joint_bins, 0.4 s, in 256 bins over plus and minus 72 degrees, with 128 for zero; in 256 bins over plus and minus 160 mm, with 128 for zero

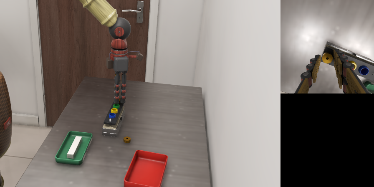R joints -5 24 29 82 0 45 164, 653 56 91, 1 0 -100, 37 -93 1, 33. Torso joints 243. Camera 821 -1220 747, -6 89 -45, 99 9 5

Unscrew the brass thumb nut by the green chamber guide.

128 128 128 128 128 128 129 40 128
